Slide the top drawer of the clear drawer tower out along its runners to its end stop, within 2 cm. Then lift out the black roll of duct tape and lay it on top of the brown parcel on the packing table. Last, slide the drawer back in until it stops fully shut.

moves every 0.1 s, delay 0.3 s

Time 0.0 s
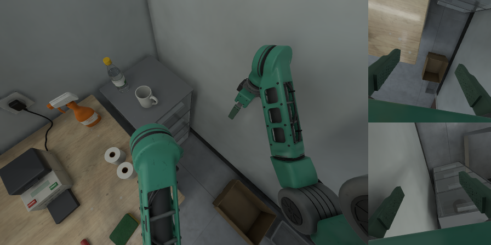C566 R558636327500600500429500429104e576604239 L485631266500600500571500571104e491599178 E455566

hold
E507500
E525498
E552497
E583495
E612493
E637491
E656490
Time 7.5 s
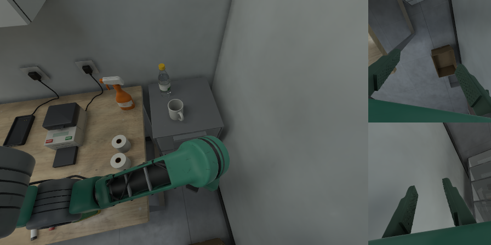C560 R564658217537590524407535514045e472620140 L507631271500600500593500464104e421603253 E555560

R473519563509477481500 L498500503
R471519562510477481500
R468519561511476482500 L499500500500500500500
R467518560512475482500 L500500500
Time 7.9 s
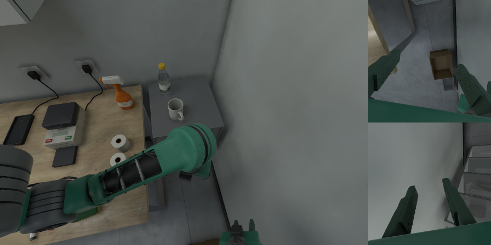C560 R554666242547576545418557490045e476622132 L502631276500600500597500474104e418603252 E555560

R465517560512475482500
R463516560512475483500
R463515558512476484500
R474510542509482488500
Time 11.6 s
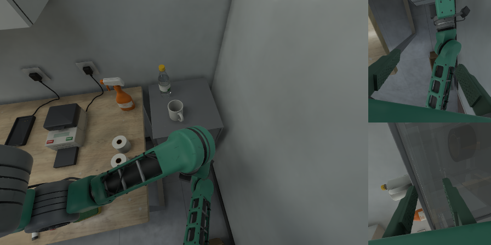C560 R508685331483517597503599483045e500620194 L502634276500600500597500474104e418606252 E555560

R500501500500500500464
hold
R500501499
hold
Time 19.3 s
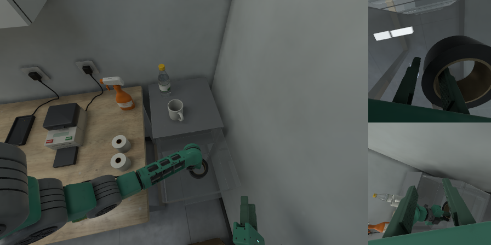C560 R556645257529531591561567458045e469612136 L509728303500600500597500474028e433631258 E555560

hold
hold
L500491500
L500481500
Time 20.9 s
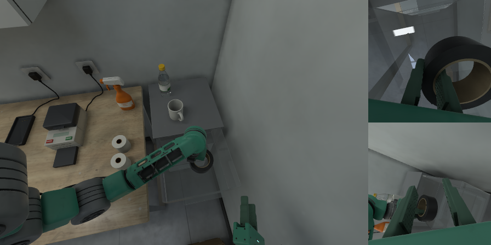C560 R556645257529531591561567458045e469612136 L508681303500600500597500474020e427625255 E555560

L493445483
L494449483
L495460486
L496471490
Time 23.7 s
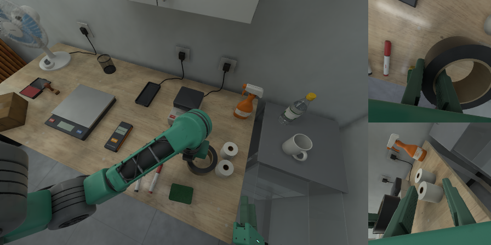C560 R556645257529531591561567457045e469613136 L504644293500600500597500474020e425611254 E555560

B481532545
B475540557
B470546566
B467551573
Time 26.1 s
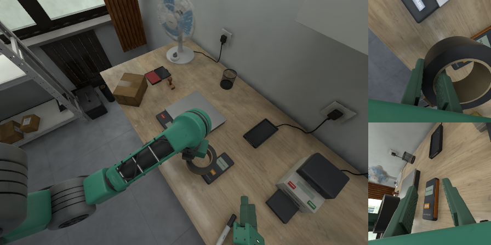C560 R556645257529531591561567458045e469613136 L503644294499600500597501476020e424611254 E555560

L457497549500488500500e501502499
L455498550501488500500e504503501
L455498550501488500500e506499504
L455497549501488501500
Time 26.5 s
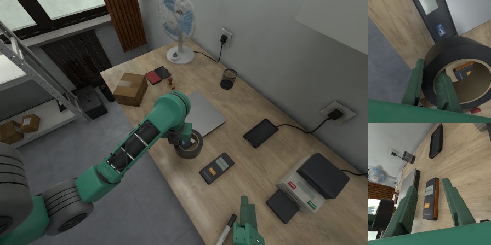C560 R556645257529531591561567458045e469613136 L489643309500600499599500488020e422610252 E555560

L455497550501488500500
L455498551501488500500
L454498552500488500500
L455498551500488500500
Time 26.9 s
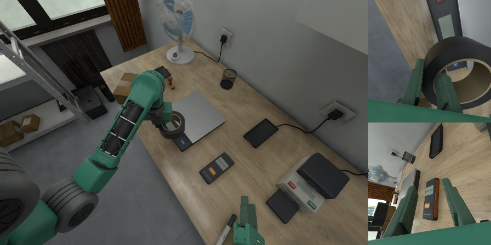C560 R556645257529531591561567458045e469613136 L472642329500600500600500505020e424610253 E555560

L455498550501488500500
L455498550501488500500
L455498551501488500500
L455498552501488501500
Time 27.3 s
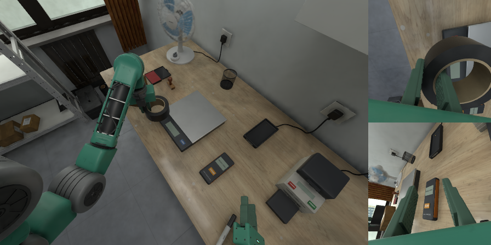C560 R556645257529531591561567458045e469613136 L454642348500600499598500521020e427609262 E555560

L455498551501488501500
Re500499500 L455499550501488500500e492495544
L456499551501488500500
L457499550501488500500
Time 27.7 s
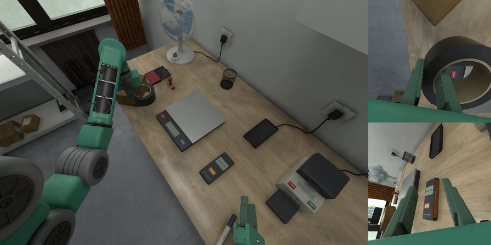C560 R556645257529531591561567458045e469613136 L437642368500600499593500537020e427606276 E555560

L461497546502489500500
L469498536502491500500
L478499525501494500500
L489499513
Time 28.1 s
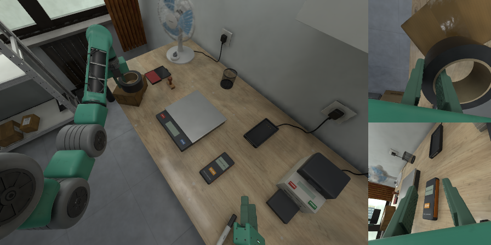C560 R556644257529531591561567458045e469612136 L420641387500600499586501551020e423602294 E555560

hold
hold
hold
L501499501
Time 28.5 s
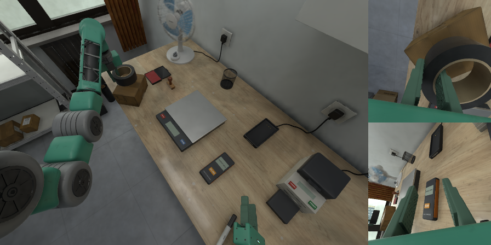C560 R556644257529531591561567458045e469612136 L412641395500600499582500557020e420598303 E555560

L501502501
L501509501
L500516500
L500519500
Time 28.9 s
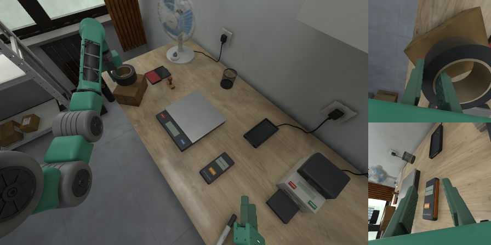C560 R556644257529531591561567458045e469612136 L412641395500600500582500557020e420598303 E555560

L500518500501500500500
L500514501
L500512500
L500510501
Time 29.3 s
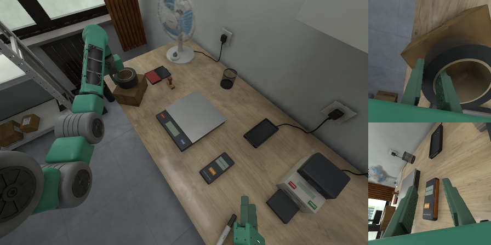C560 R556644257529531591561567458045e469612136 L412647395500600499582500557020e420600303 E555560

L500508500
hold
hold
hold
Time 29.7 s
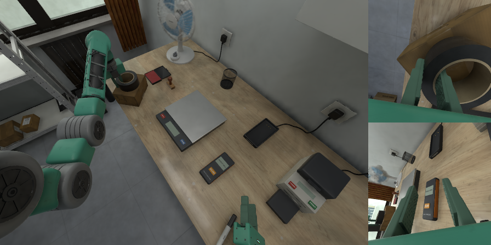C560 R556644257529531591561567458045e469612136 L412652395500600500582500557021e420603302 E555560

L500501499500500500528
L500500499
hold
L500500500
L500499500
hold
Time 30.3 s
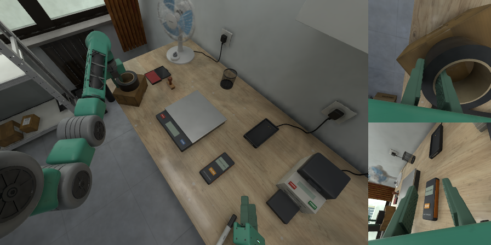C560 R556644257529531591561567458045e469612136 L412652395500600500582500557021e420603302 E555560

hold
L500498500
L500492500
L500484500
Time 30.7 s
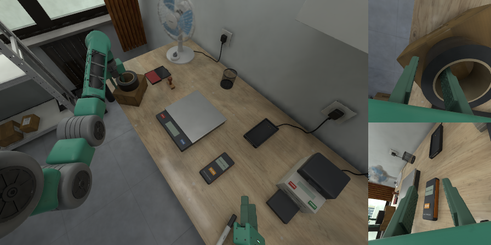C560 R556644257529531591561567458045e469612136 L412652395500600500582500557043e420603302 E555560

L500472500
L500463499e500486503
L501458492501500500500e500489497
L502459483503500500500e501497487
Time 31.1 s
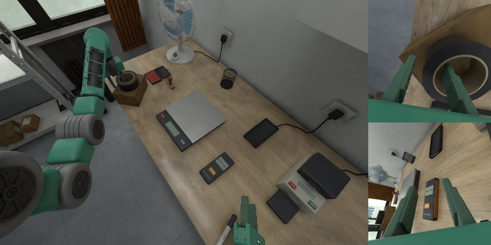C560 R556644257529531591561567458045e469612136 L412648395500600500582500557049e420602302 E555560

L503474469506500501500
L504489458508500501500
L504499451509500501500
L504500451510500501500
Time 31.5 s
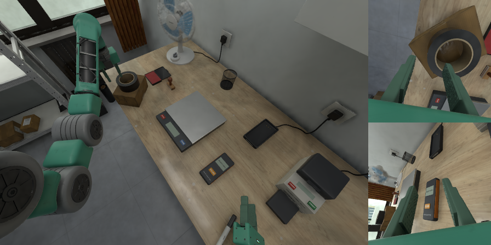C560 R556645257529531591561567458045e469612136 L412633391500600504582498557049e420599301 E555560

L504500454509500501500
Re500499500 L504501458508500500500e505521448
Re499502500 L503501466506500500500
L502501476505500500500
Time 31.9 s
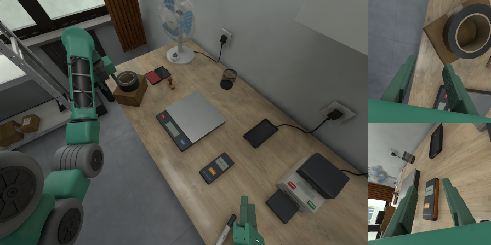C560 R556645257529531591561567457045e469612136 L414631373498598517582492557049e422608280 E555560

L501500487
hold
hold
hold
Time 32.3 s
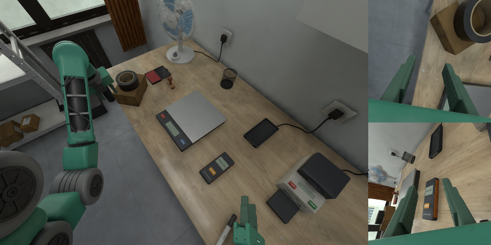C560 R556644257529531591561567457045e469612136 L415630361498597526582487556049e423614263 E555560

hold
hold
B500499499
B502493494
B504481483
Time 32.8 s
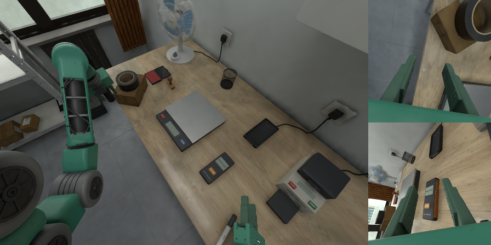C560 R556644257529531591561567458045e469612136 L415630361498597526582487556049e423614262 E555560

B506466470
B508453459
B510444451
B511439446
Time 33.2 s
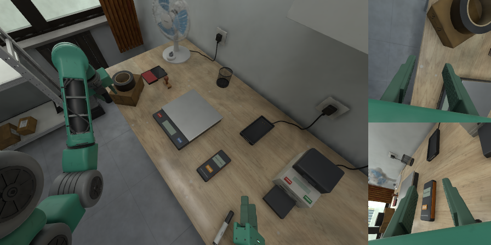C560 R555645257529531591561567458045e469612137 L415630361498597526582487556049e422614262 E555560

L501500499 B510438444
B509442448
B508451456
B507462466
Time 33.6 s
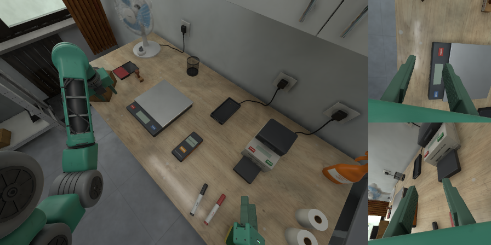C560 R556644257529531591561567458045e468612138 L415630361498597526582487556049e420614263 E555560

B505475478
B503489489
B504491490
B510483481
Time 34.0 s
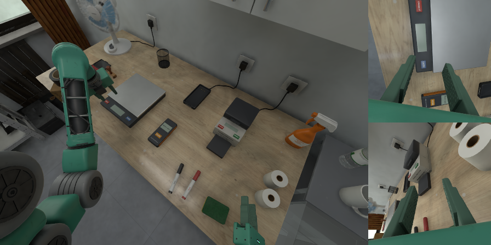C560 R556644257529531591561567458045e468612137 L415630360498597525582487556049e422614262 E555560

B518468467
B525456455
B529447446
B530444443
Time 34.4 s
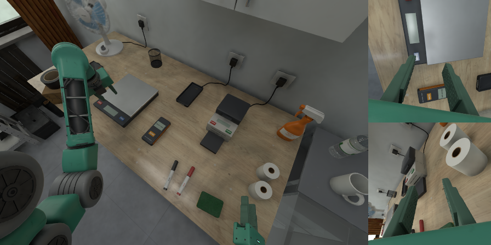C560 R555645257529531591560567458045e469612136 L415630361498597526582487556049e422614262 E555560

B529444443
B527449448
B523457456
B517468467
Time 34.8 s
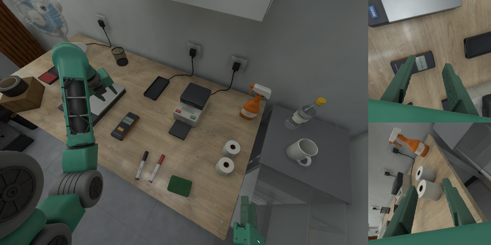C560 R556644257529531591561567458045e467612137 L415630361498597526582487556049e419614262 E555560

B511481480
hold
hold
hold
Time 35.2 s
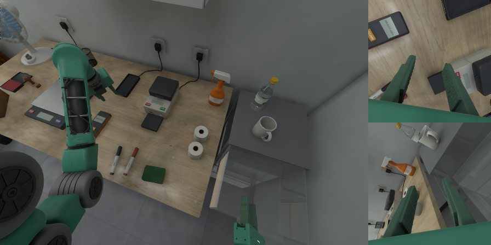C560 R556644257529531591561567458045e468612136 L415630360498597526582487556049e422614262 E555560

hold
hold
hold
hold
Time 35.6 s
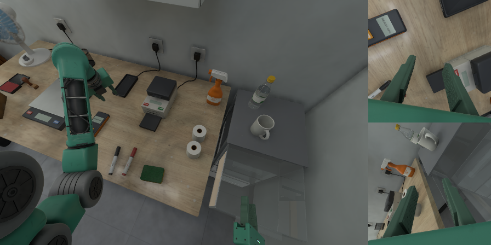C560 R556645257529531591561567458045e469612136 L415630361498597526582487556049e424614261 E555560

hold
R501505493500500500460
R503511484500500500460
R505519471500501500460
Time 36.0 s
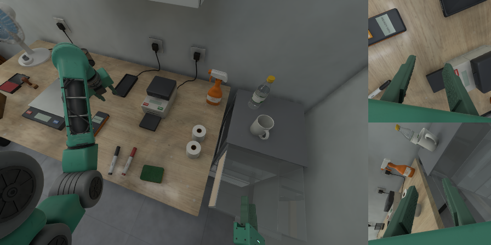C560 R556644257529531591561567458045e469612136 L415630361498597526582487556049e423614261 E555560

R506525462
R507530454500501500460
R508533453500501500464
R508538456
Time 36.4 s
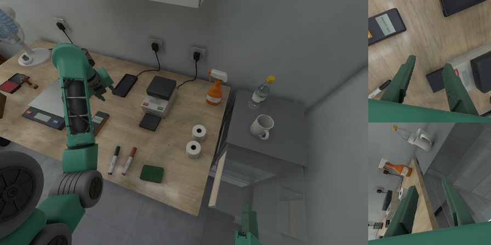C560 R557649249529531590560567457040e465612136 L415630361498597526582487556049e423614261 E555560

R506545464500501500500
R504551477500501500500
R503554489
R504546503500501500500
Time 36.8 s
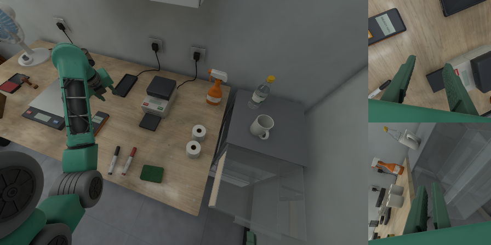C560 R560663232530531590560567457005e457613143 L415630360498597526582487556049e423614261 E555560

R506534513
R508519523
R510508528
R512501534
